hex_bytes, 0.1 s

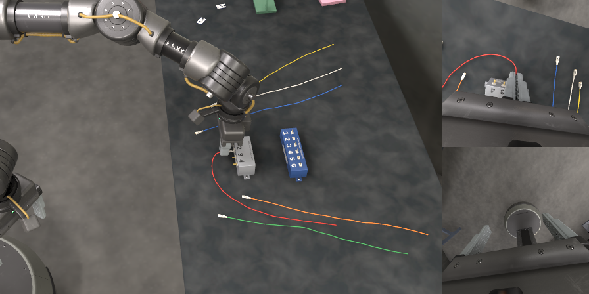R -351 1047 636, 0 100 0, -51 0 -86, 110. L 35 1190 965, -10 99 -1, -13 0 99, 3. Camera 1229, 2 78 63, 100 -2 0

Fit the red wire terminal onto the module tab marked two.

800800800800800800000800800800800800800D72
